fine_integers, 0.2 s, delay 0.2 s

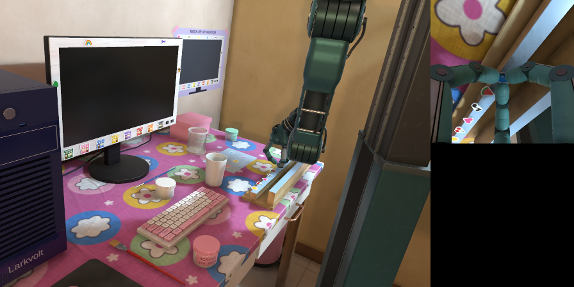R 113 -372 48, -1 -3 -100, -95 31 0, 10, tips 0 -13 137, 11 7 137, -12 7 137. Base. Camera 188 798 548, 14 -92 -36, -98 -19 11
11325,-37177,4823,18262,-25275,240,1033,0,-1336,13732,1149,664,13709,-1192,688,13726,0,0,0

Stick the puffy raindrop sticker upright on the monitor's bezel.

15317,-36438,11390,20152,-20850,2280,0,0,-1014,13487,739,457,13407,-780,481,13426,-7,2,3
